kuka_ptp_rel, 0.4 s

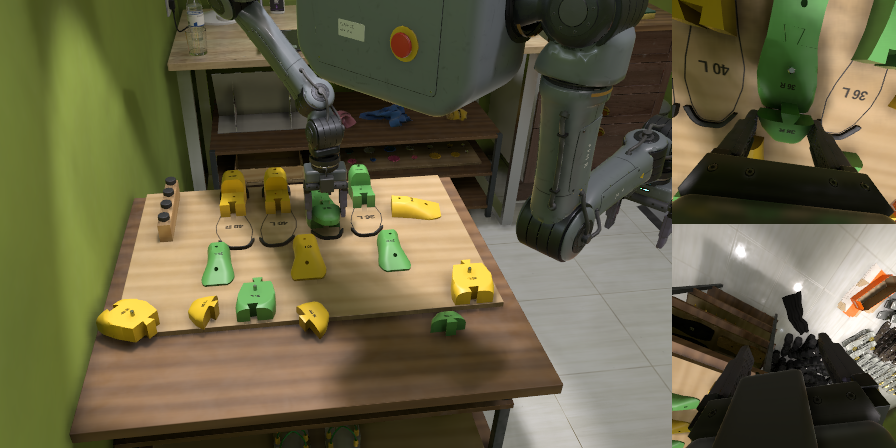R joints -1 0 4 101 1 -99 -5, 425 -277 162, 0 0 -100, 0 -100 0, 94. L joints 30 71 -101 115 -26 -39 -19, 155 337 72, 0 0 -100, 76 -65 0, 70. Torso joints 639. Base. Camera -768 -568 892, 61 57 -55, 68 -73 -1

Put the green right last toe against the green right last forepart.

L: PTP_REL {A1 -0.26, A2 -0.61, A3 -0.06, A4 -0.84, A5 0.45, A6 0.17, A7 -0.25}
L: GRIP(60.7)
